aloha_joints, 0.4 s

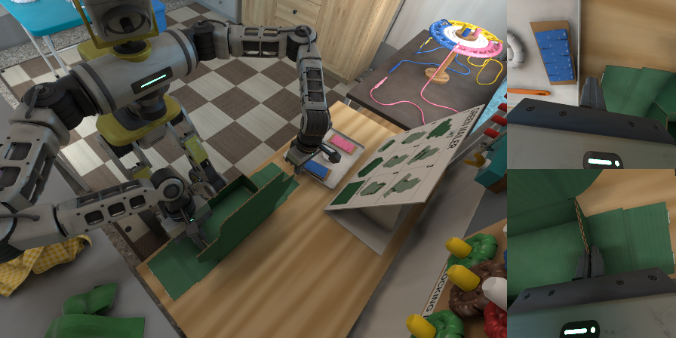R joints 87 45 -99 120 -123 77 -98, 451 -152 18, 43 -1 -90, -2 -100 0, 3. L joints 97 42 -105 91 95 -80 42, 488 214 29, 0 0 -100, -8 -100 0, 0. Torso joints 270. Base. Camera 676 -243 687, -36 44 -82, 72 69 6
[1.690, 0.741, -1.832, 1.584, 1.660, -1.388, 0.741, 0.00, 1.525, 0.791, -1.731, 2.100, -2.144, 1.339, -1.717, 0.03, 0.270, 0.000, 0.000, 0.000]

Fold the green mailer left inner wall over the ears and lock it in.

[1.652, 0.713, -1.838, 1.569, 1.637, -1.356, 0.767, 0.00, 1.500, 0.780, -1.749, 2.079, -2.168, 1.318, -1.713, 0.03, 0.269, 0.000, 0.000, -0.001]
